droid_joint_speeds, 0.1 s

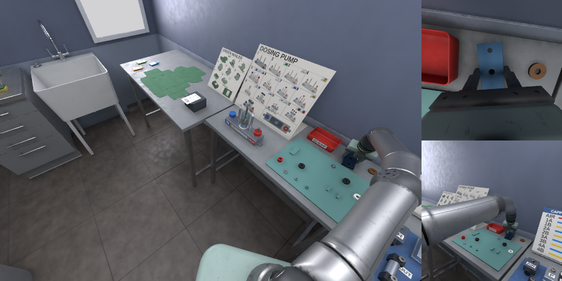R joints 44 78 39 40 -43 55 6, 704 -411 11, 25 -11 -96, -42 -91 0, 54. Torso joints 577. Base. Camera 10 169 730, 65 17 -74, 25 -97 0

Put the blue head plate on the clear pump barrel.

[0.16, -0.48, -0.04, 0.70, 0.03, -0.12, 0.26, 0.56, 0.000, 0.000, 0.000, 0.00]
